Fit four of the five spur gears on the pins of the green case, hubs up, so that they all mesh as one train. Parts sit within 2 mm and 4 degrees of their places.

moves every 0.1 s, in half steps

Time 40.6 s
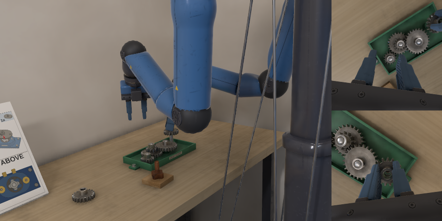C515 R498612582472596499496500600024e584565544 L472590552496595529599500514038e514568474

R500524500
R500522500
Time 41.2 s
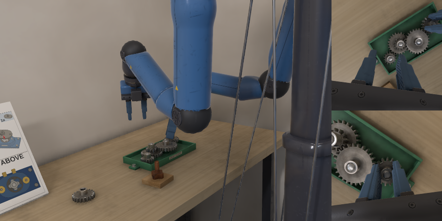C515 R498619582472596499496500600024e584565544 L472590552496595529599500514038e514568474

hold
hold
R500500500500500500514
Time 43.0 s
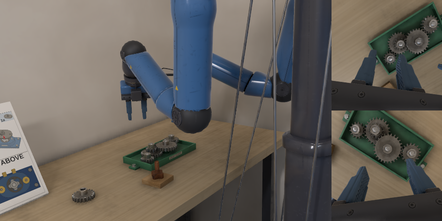C515 R503598565472596499496500600070e590567538 L472590552496595529599500514038e514568474

R526494430
R517500451
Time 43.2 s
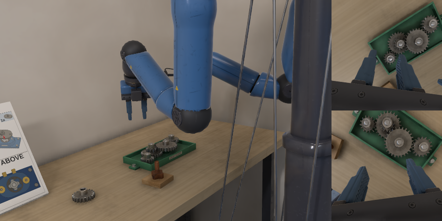C515 R507597556472596499496500600070e595568535 L472590552496595530599500514038e514568474

R510500470
R504500486
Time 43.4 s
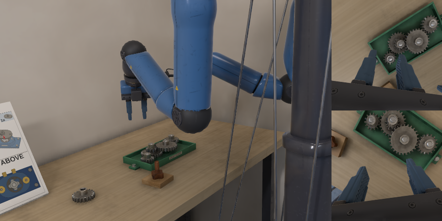C515 R508597553472596499496500600070e597568534 L472590552496595530599500514038e514568474

hold
R500500500
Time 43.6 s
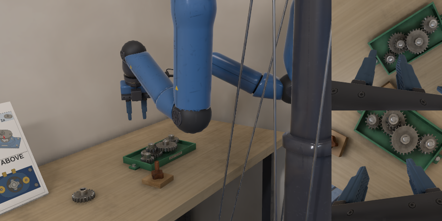C515 R508597553472596499496500600070e597568534 L472590552496595529599500514038e514568474

hold
hold
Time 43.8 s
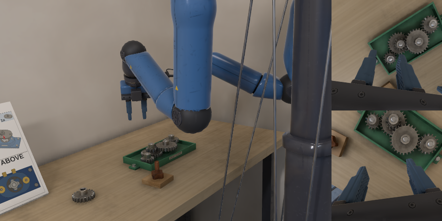C515 R508597553472596499496500600070e597568534 L472590552496595530599500514038e514568474

hold
hold
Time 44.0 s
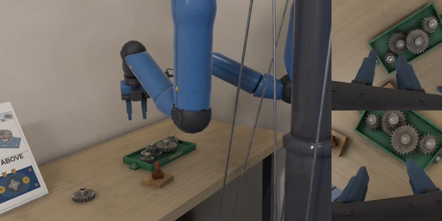C515 R508597553472596499496500600070e597568534 L472590552496595530599500514038e514568474

hold
hold
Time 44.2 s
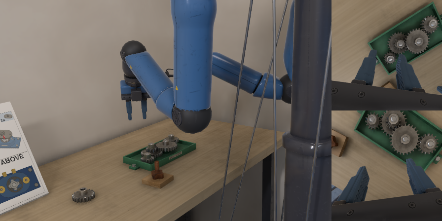C515 R508597553472596499496500600070e597568534 L472590552496595530599500514038e514568474

done
